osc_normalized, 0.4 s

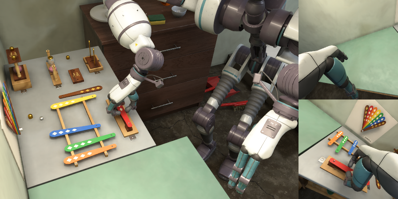R 677 -247 33, -3 -3 -100, 87 -49 -1, 7, tips 24 38 133, 26 76 135, 9 55 79. L 772 273 250, 0 0 -100, -100 0 0, 119, tips 22 14 152, 30 -130 154, 6 -130 154. Base. Camera 1324 327 920, -60 -41 -68, -60 80 5

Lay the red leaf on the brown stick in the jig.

[0.000, -0.002, -0.042, 0.000, 0.000, 0.000, 1.00, 0.000, 0.000, 0.000, 0.000, 0.000, 0.000, 0.000, 0.000, 0.000, 0.000, 0.000, 0.000, 0.000, 0.000, 0.000, -1.00, 0.000, 0.000, 0.000, 0.000, 0.000, 0.000, 0.000, 0.000, 0.000, 0.000, 0.000, 0.000]
